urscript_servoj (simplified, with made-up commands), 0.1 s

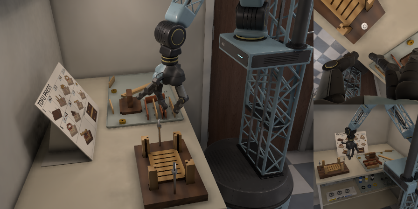R joints -51 35 -18 110 14 36 72, 560 368 169, 3 -3 -100, 69 -72 4, 29, tips 0 -33 176, 30 125 157, 0 19 178, -30 121 161. Torso joints 581. Camera 752 1290 687, -13 -87 -48, -98 18 -4
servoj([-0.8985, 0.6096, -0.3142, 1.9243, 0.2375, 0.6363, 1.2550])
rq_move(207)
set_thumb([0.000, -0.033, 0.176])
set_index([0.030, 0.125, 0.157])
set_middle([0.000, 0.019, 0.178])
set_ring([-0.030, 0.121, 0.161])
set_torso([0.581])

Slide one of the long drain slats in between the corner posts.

servoj([-0.8574, 0.5823, -0.2920, 1.9934, 0.2081, 0.5870, 1.1502])
rq_move(228)
set_thumb([0.000, -0.020, 0.176])
set_index([0.030, 0.125, 0.156])
set_middle([0.000, 0.018, 0.178])
set_ring([-0.030, 0.125, 0.157])
